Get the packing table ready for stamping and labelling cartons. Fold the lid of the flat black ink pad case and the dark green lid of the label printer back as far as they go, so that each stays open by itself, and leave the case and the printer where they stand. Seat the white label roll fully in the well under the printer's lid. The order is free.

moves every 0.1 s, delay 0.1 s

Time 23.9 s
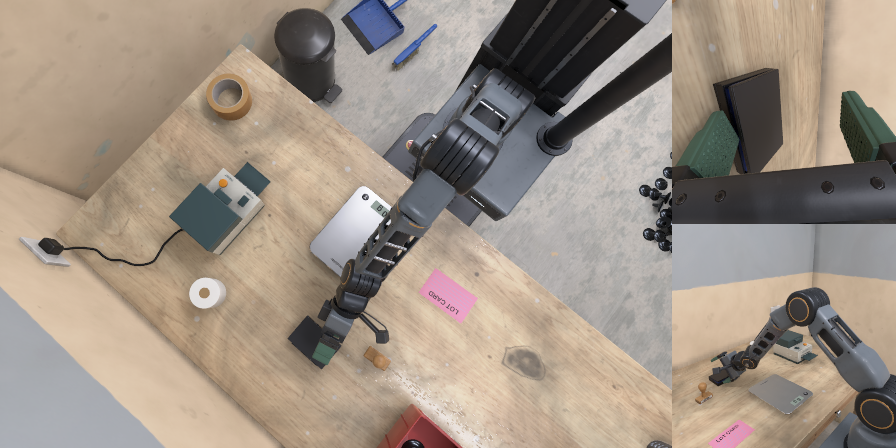C580 R491754222462552424477414454094e549669307

R498492498
R498493498
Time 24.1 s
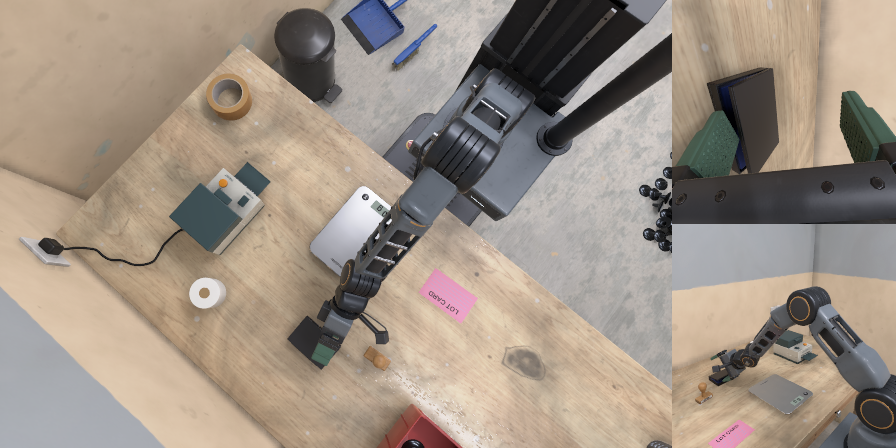C580 R491753221462552423477414454094e549669307

R499495499
hold
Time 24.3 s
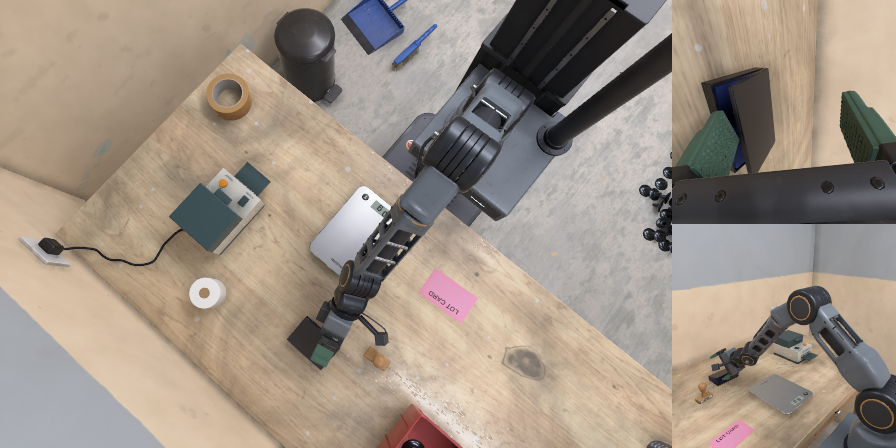C580 R491751221462552423477414454094e549668308

hold
hold
R500503500
